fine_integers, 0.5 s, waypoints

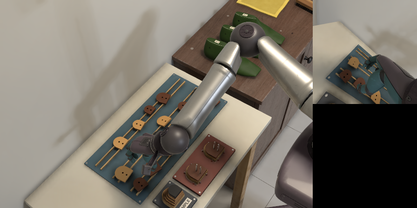R 525 257 78, 1 -1 -100, 100 8 1, 56, tips 15 11 124, 23 82 125, 6 82 125, -10 41 66, -22 39 59. Base. Camera 29 710 1211, 42 -46 -78, -79 -61 -6
52488,25663,7832,21275,22969,32,5587,1492,1115,12429,2339,8186,12502,604,8219,12487,-1007,4054,6550,-2162,3896,5928,0,0,0

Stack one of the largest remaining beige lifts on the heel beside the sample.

58440,30064,4432,20824,23380,173,5587,1495,1107,12430,2433,8199,12505,602,8261,12489,-1009,4060,6521,-2135,3898,5930,-4,7,1
